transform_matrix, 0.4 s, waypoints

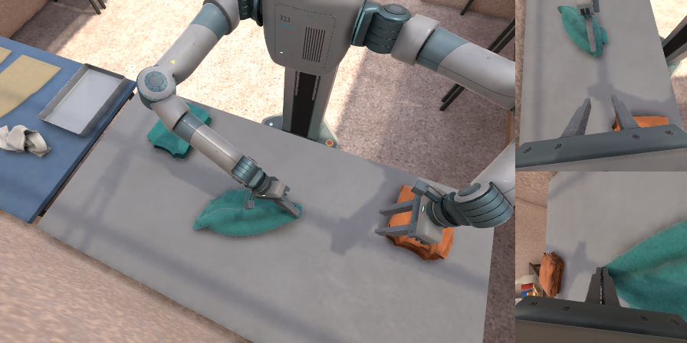R 598 166 66, 5 68 -73, -1 -73 -68, 3. L 577 408 220, 5 -37 -93, -100 -1 -5, 50. Base. Camera 855 193 979, -35 -21 -91, -39 92 -6
right matrix: 0.999 -0.010 0.046 0.598 -0.039 -0.731 0.681 0.166 0.027 -0.682 -0.730 0.066; gripper: 0.003
left matrix: -0.011 -0.999 0.053 0.577 -0.929 -0.009 -0.370 0.408 0.370 -0.054 -0.928 0.220; gripper: 0.050
base: 0.000 0.000 0.000

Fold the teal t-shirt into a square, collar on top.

right matrix: 0.999 -0.014 0.040 0.594 -0.037 -0.743 0.669 0.184 0.020 -0.670 -0.742 0.050; gripper: 0.002
left matrix: -0.012 -0.998 0.056 0.576 -0.940 -0.008 -0.342 0.408 0.342 -0.056 -0.938 0.212
